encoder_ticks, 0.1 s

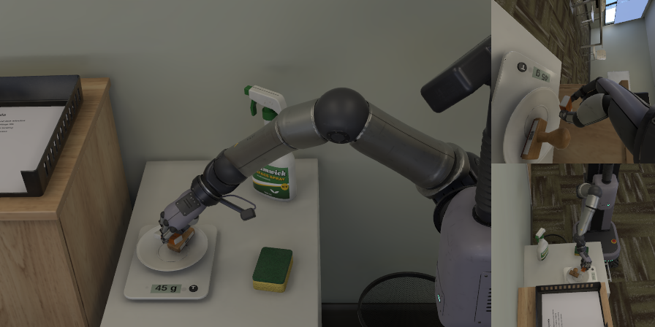R joints 136 -10 -23 97 -70 36 30, 616 -206 100, 40 -28 -87, 69 71 9, 10, tips 13 23 104, 13 54 105, 5 37 54, -8 36 48. Torso joints 481. Camera 310 984 1158, 10 -80 -59, -99 -7 -7
3590,1936,1792,3153,1251,2457,2384,10,13,23,104,13,54,105,5,37,54,-8,36,48,481

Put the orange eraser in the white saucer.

3580,1937,1793,3151,1264,2457,2372,0,13,29,103,13,48,104,5,37,54,-8,36,48,481
